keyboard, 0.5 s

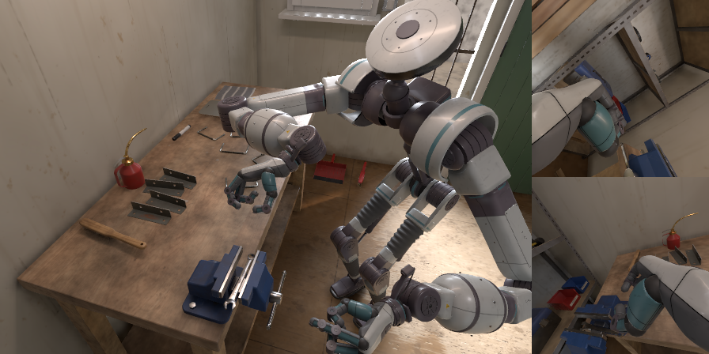R -52 611 626, -25 61 -75, -95 1 33, 17, tips 24 32 133, 25 85 135, 9 54 92. L 114 696 365, -98 4 21, 21 2 98, 0, tips 29 -54 100, 26 -60 154, 8 -54 93. Camera 801, 0 62 79, 100 0 0

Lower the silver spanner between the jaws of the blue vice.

R> r1
